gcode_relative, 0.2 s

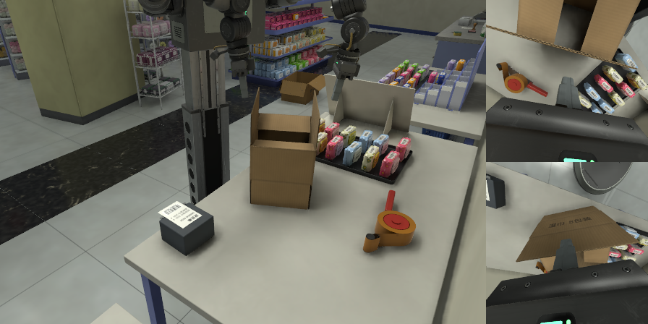R 440 -121 1134, 9 11 -99, -79 61 -1, 0. L 620 115 1133, -9 -11 -99, -79 61 0, 0. Base. Camera 1360 -710 1494, -73 47 -49, 53 85 0

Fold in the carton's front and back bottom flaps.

T2 G91 G1 X0.7 Y0.1 Z-0.1
